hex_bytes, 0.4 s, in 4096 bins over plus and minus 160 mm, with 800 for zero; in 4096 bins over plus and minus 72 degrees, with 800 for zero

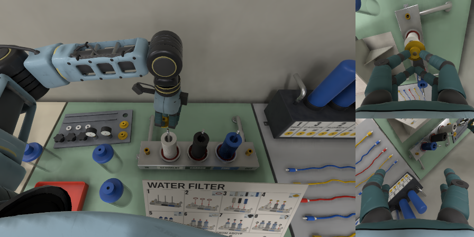R 494 248 147, -43 88 22, -72 -48 51, 112, tips 19 -66 131, 19 66 131, -19 66 131, -19 -66 131. L -24 412 277, 0 100 1, 25 -1 97, 15, tips 19 16 130, 19 -15 131, -19 -5 127, -19 7 127. Base. Head 13 56. Camera 1502, 0 83 56, 100 0 0

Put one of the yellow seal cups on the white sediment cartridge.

8008008008008008000008008008008008008008008008008008008007D57E68018027FF809FFD800800800800800800800800800800800800800800800800800
